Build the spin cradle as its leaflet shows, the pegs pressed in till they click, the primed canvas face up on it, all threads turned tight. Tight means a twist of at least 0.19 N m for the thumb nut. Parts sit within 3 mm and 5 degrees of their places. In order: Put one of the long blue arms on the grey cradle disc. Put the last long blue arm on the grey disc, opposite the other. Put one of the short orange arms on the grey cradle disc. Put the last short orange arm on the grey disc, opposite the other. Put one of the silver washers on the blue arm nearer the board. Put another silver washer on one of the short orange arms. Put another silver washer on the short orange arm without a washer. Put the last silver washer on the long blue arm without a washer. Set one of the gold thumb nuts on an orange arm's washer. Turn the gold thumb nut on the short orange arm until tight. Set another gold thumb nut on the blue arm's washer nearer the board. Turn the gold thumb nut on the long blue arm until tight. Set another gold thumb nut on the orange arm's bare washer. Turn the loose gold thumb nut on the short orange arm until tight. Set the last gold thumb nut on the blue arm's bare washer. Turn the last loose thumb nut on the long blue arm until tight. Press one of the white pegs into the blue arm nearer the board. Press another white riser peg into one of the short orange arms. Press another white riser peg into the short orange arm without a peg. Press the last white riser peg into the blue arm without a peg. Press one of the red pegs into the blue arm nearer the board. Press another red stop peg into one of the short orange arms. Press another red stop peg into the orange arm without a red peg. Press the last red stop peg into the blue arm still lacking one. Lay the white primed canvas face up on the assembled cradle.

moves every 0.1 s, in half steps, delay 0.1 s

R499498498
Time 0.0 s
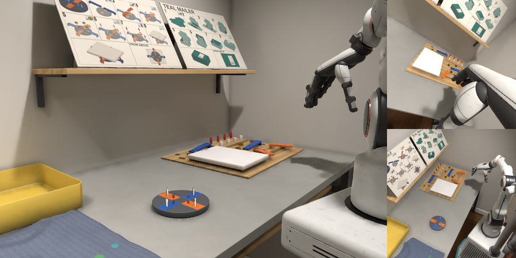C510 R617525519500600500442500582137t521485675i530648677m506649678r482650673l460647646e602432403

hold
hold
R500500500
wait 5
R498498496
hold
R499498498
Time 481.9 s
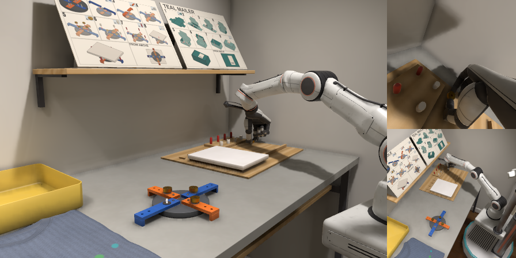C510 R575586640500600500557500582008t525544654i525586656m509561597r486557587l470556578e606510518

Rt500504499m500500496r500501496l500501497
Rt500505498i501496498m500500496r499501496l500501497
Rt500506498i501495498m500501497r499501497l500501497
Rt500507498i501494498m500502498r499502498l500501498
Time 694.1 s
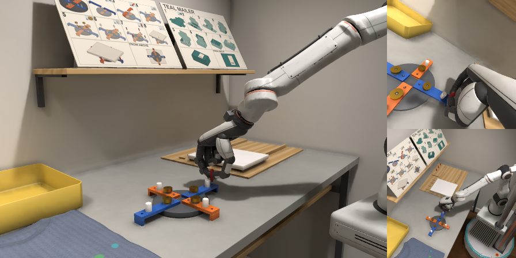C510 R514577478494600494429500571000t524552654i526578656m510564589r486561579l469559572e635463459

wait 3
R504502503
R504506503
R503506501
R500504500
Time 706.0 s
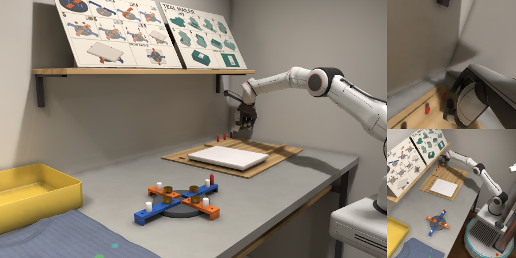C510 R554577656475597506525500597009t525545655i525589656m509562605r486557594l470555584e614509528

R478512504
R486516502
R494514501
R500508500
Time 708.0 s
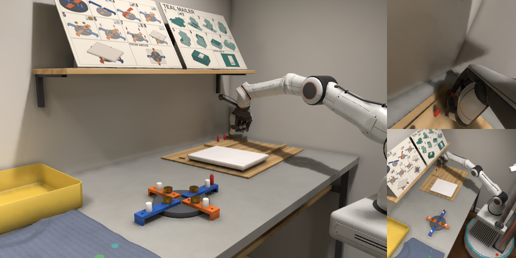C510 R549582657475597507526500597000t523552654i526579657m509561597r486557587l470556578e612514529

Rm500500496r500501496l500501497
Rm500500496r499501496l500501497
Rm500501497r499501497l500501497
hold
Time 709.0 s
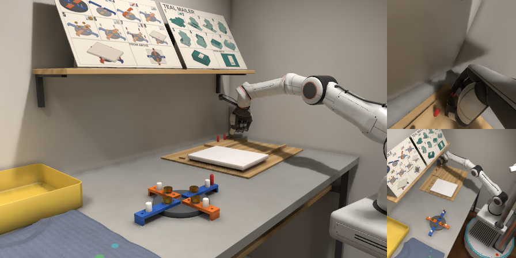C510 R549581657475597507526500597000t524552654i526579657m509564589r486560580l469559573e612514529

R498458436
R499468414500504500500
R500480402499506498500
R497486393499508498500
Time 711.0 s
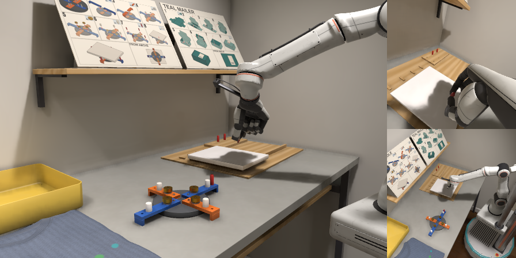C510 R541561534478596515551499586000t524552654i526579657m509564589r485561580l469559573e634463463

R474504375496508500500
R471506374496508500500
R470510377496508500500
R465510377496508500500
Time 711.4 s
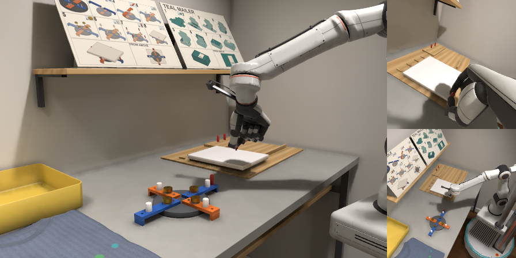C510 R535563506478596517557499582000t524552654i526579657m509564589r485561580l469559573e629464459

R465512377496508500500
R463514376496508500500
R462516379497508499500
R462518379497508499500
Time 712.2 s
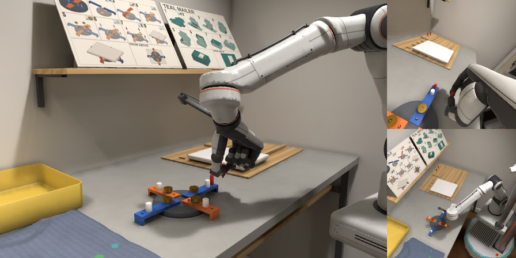C510 R519569453481596519567498574000t524552654i526579657m509564589r485561580l469559573e604477442

R469520404496506502500
R479524433496504502500
R489530463
R496526487
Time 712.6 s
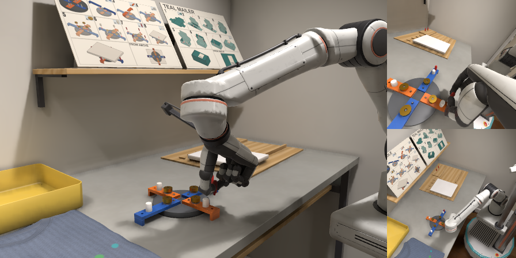C510 R513574435482596519571499571000t524552654i526579657m509564589r485561580l469559573e596485434

hold
R500500500
hold
hold
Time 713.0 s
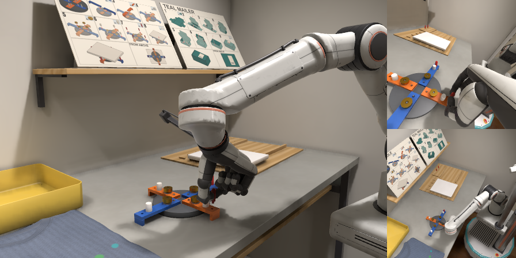C510 R513576434481597518570500571000t524552654i526579657m509564589r485561580l469559573e596485434

hold
hold
R501500502
hold
R501500502
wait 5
R501500502
R501504502
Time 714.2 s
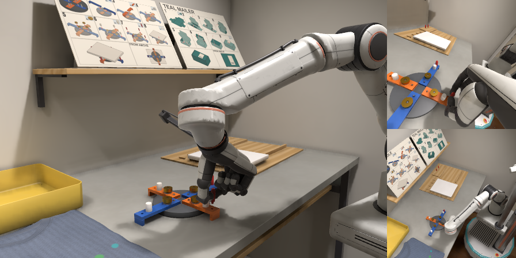C510 R513577434481597518570500571000t524552654i526579657m509564589r485561580l469559573e596485434

R501508502
R503508501
R503506501t505524487i505477484
R503506501
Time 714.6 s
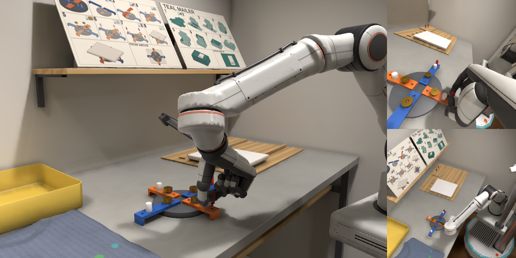C510 R513579434482597518570500571000t524552654i526579657m509564589r485561580l469559573e595486434

R501506502
R500506500
R500506500
R503506501
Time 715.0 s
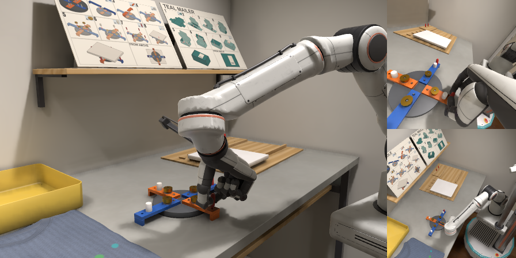C510 R513580434481597518570500571000t525552654i527579656m509564589r485561580l469559573e595486434

R503498501
hold
hold
hold
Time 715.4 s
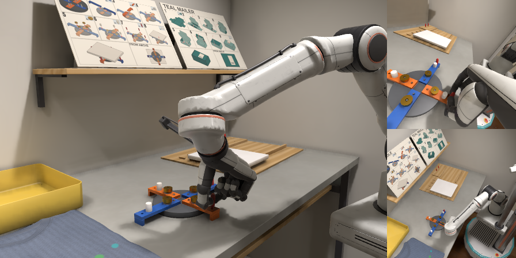C510 R513580434481597518570500571000t525552654i527579656m509564589r485561580l469559573e595486434

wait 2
R501498502
R501496502
hold
R502500499
R502504499
R502508499
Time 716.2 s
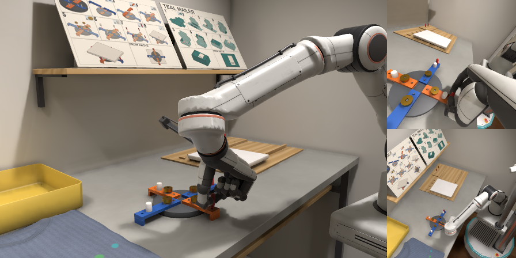C510 R513580434481597518570500571000t525552654i527579656m509564589r485561580l469559573e595486434

R503510501
R503512501
hold
hold
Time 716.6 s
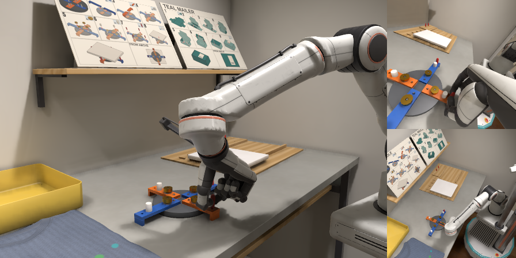C510 R513581434481596518570501571000t525552654i527579656m509564589r485561580l469559573e595486434

R501510502
hold
hold
R503514501
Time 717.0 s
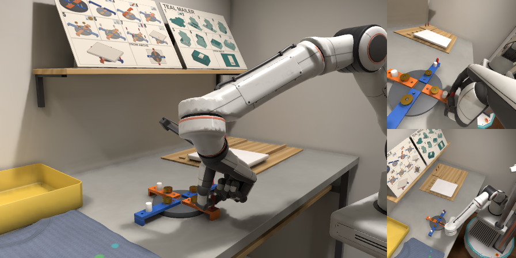C510 R513581434481597518570501571000t525552654i527579656m509564589r485561580l469559573e595486434

R503520501
R501522502
R501524502
R502528504
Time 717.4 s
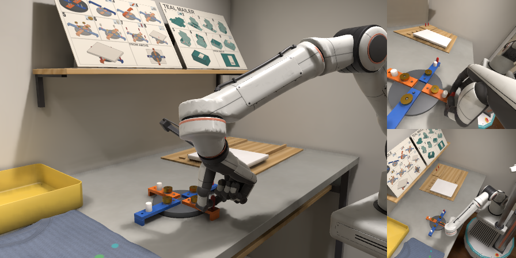C510 R512582434481596518570501571000t525552653i527579655m509564589r485561580l469559573e594487433

R504526503
hold
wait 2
R504516503
R504508503
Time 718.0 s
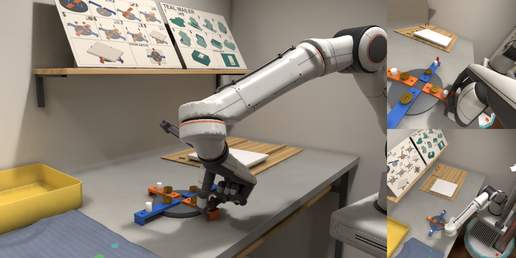C510 R512582434481596518570501571000t526552653i527579655m509564589r485561580l469559573e594487434

R502502504
R501494502
hold
hold
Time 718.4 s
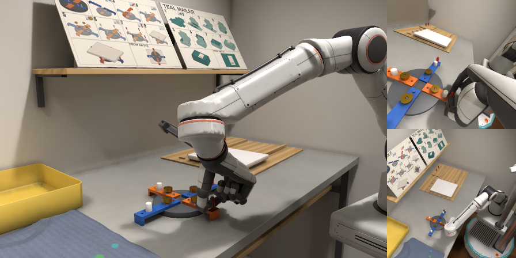C510 R512582434482597518570500571000t525552654i527579656m509564589r485561580l469559573e594487434

Rt502519490i503482489
R503496501t501506497i501493497
Rt500499500i499500500
Rt500498500i499501500
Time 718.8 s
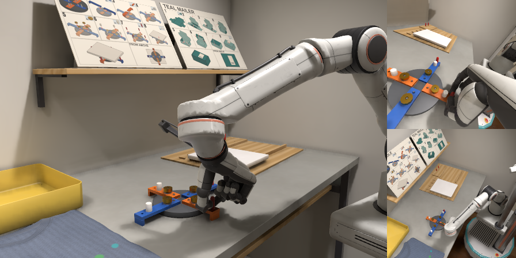C510 R513582434481597518570500571000t525552654i527580656m509564589r485561580l469559573e594487434

Rt500498500i500502500
R503498501i500502499
hold
Rt500499500
Rt500498499i500502500
Rt500496500i499504501m500499506r500500504l500500504
R501496502t500497501i499504501m500499508r501496508l499499505
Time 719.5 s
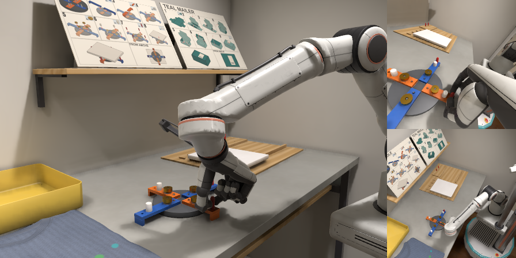C510 R513581434481597518570500571004t525548654i526583656m509564589r485561580l469559573e595486434

R501486502m500500508r501498505l500497508
R503476501t499500500m500500508r501497506l500498505
R502472499m500499507r500497505l501500503
R500472500m500500503r500498505l501500502
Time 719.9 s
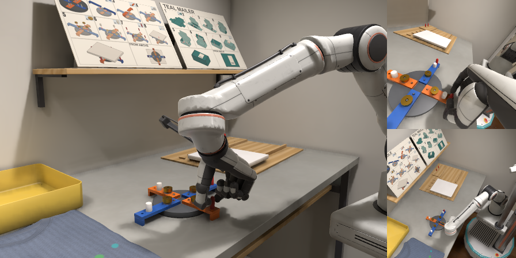C510 R513578434481597518570500571008t524546654i525587657m509562601r487557589l468557581e596485434

R501484502m499500503l501500502
Rr500501502
Rm500500502r499501502l501499502
hold
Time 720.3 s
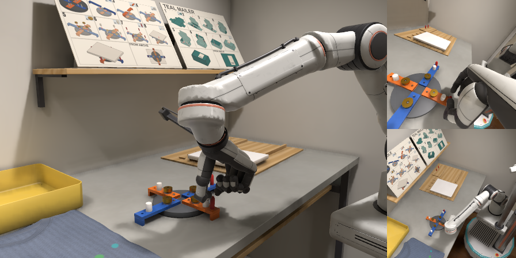C510 R513575434481597518570500571008t524546654i525587657m509562605r486556593l469557583e596485434

R503496501t500499501i499501500
R502484504
R502472508t500499500
R507464532500496500500
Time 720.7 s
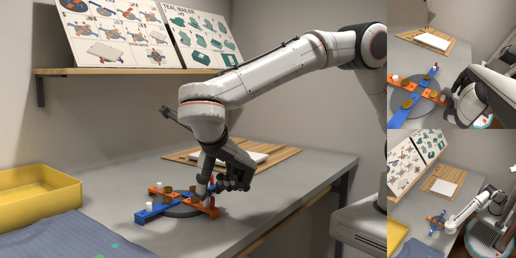C510 R513573435481597518570500571009t524545655i525588657m509562605r486557594l470556584e596485435

R511464561500492500500
R516472590500490500500
R519478609500488500500
R521482618500486500500
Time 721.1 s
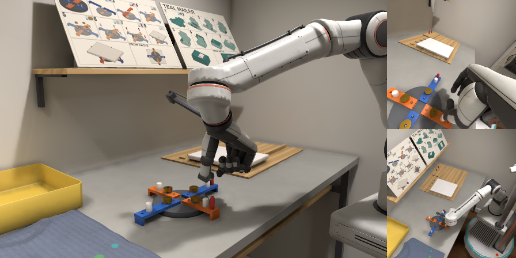C510 R516566453480597516564501577009t524545655i525588657m509562605r486557594l470556584e606475444

R522482620502486499500
R520482621502488499500
R519480619502488499500
R521480618502486499500
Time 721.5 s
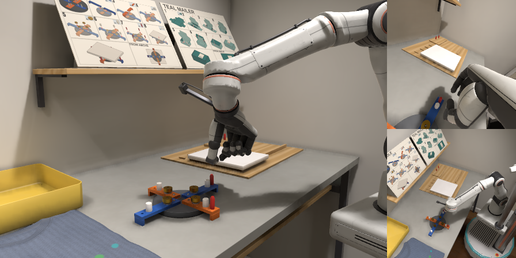C510 R519563476479597513557501582009t524545655i525588657m509562605r486557594l470556584e614470451

R521482618503486501500
R522484620503488501500
R522486620504488500500
R520486621504486500500
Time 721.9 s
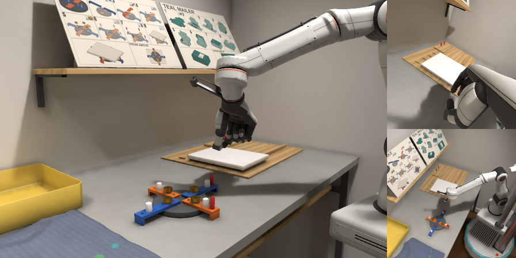C510 R524559502477597511548501588009t524545655i525588657m509562605r486557594l470556584e624466459

R520488621502486499500
R520492621502488499500
R520494621503488501500
R521496623504488503500
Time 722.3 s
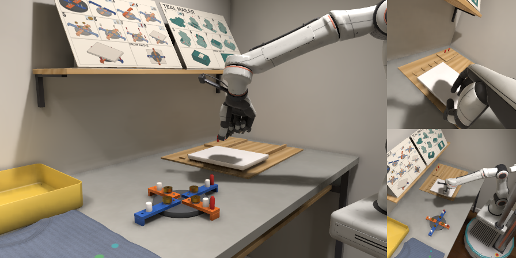C510 R529558532477597508536501593009t524545655i525588657m509562605r486557594l470556584e630464465

R520496621504486503500
R520498621503486501500
R521500623503488501500
R521504623503488501500
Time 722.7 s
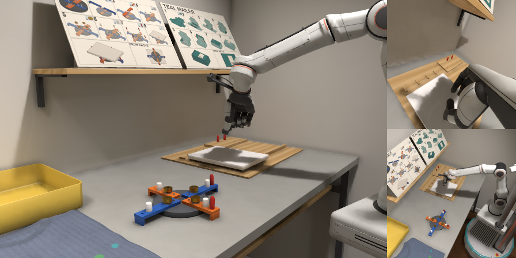C510 R533558559476597505526501597009t524545655i525588657m509562605r486557594l470556584e630465471

R520506621504486503500
R520508621504486503500
R520510621503488501500
R520512621503488501500
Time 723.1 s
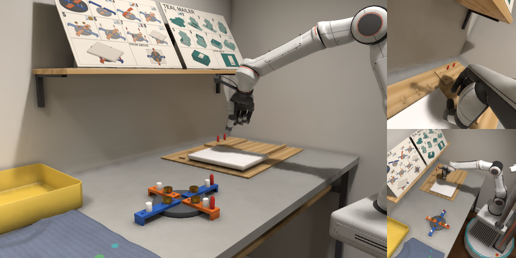C510 R538560585475597502515501599009t524545655i525588657m509562605r486557594l470556584e626469482

R521514623504488503500
R520514621504488503500
R520514621504486503500
R520514621504486503500
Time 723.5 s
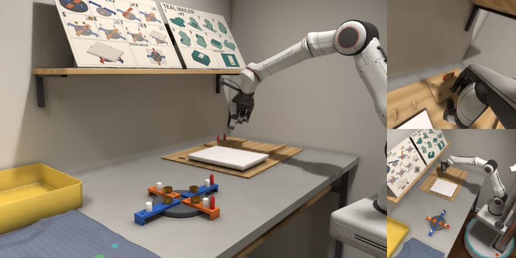C510 R542563611475597500504501600009t524545655i525588657m509562605r486557594l470556584e622476498

R520514621504488503500
R520516621503488501500
R518520616503488501500
R512532594504490503500
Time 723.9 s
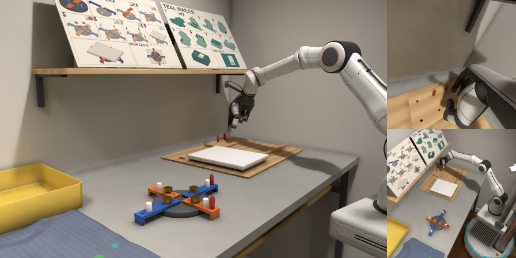C510 R546567637476597497494502600009t524545655i525588657m509562605r486557594l470556584e619492517

R504544564504494503500
R499542534504498503500
R494534512
R496516500
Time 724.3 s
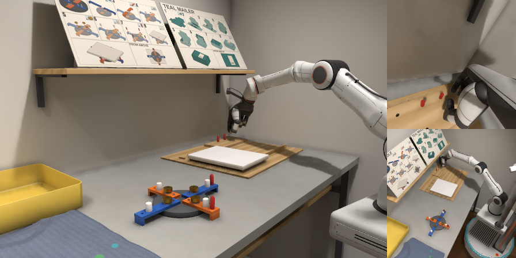C510 R547576646475597497491501600009t524545655i525588657m509562605r486557594l470556584e618501524

R497506499503500501500
R500498500
hold
hold
hold
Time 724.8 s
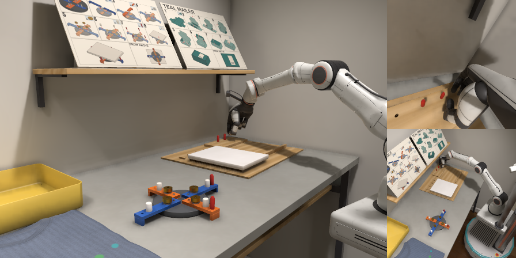C510 R546577646474597498491500600009t524545655i525588657m509562605r486557594l470556584e618501524

R501498497
R500498496
hold
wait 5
R490502498
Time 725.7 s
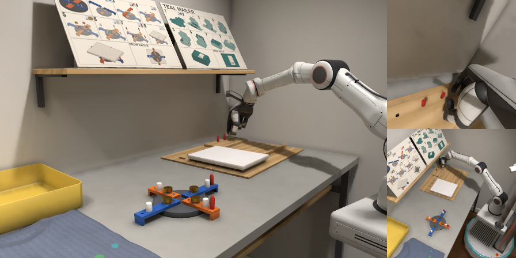C510 R546577646474597498491500600009t524545655i525588657m509562605r486557594l470556584e618501524

R479506497
R473512495
R476514496
R483518497
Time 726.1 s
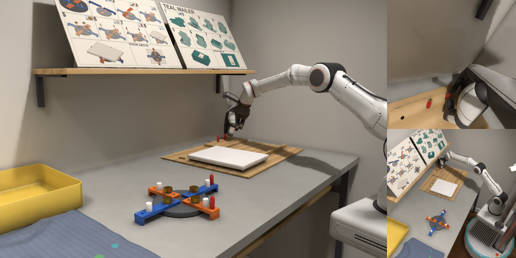C510 R541580646475597498491500600009t524545655i525588657m509562605r486557594l470556584e615504525

R493514499
R499508498
hold
hold
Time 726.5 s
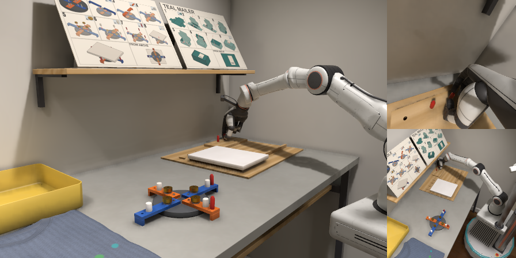C510 R540582646474597498491500600009t524545654i525588657m509562605r486557594l470556584e614505525

Rt500503500i500497500
Rt501505500i501495500
Rt500505500i501495500
Ri501494500
Rt500502500i501495500
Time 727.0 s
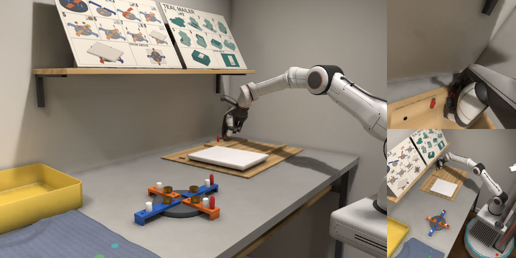C510 R540582646474597498491500600002t524550655i526584657m509562605r486557594l470556584e614505525

Rt500502500i500494500
Rt500503498i500495497
Rt501512493i502487492m500500496r500501497l500500497
Rt503522488i504480486m500499495r500500496l501500496
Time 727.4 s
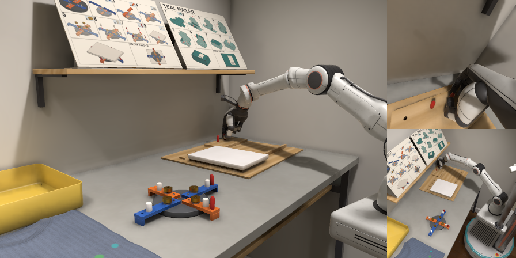C510 R540582646474597498491500600000t524551654i526579656m509562604r486557593l470556584e614505525

Rt504523487i505478485m500500495r500500496l501501496
Rt504524487i505477485m500500495r500500496l501501496
Rt504524488i504476485m500500496r500501496
Rm500500496r500501496l501501497
